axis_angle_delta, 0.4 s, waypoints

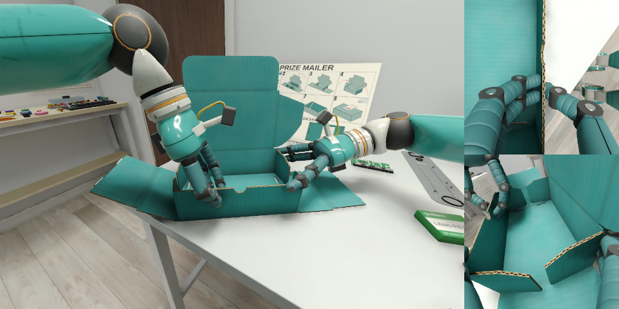R 512 -121 57, 6 93 -36, 98 -13 -18, 126, tips 0 -95 133, 12 75 147, -12 76 146. L 425 12 57, -8 -36 -93, -100 0 8, 0, tips 0 6 145, 12 -7 146, -12 -7 146. Base. Head -3 27. Camera 199 -5 250, 89 -5 -45, -5 -100 0

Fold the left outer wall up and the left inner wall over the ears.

right position: -0.3 0.3 -0.5; rotation: 0.01 -0.45 0.89 1.6; thumb: 0.0 0.1 0.1; index: 0.0 0.7 -0.5; middle: 0.0 -0.6 0.3
left position: 0.0 0.0 -0.6; rotation: 0.67 0.74 0.00 0.3; gripper: 0.0; thumb: 0.0 -3.1 -2.1; index: 0.0 2.3 -1.3; middle: 0.0 2.2 -1.2
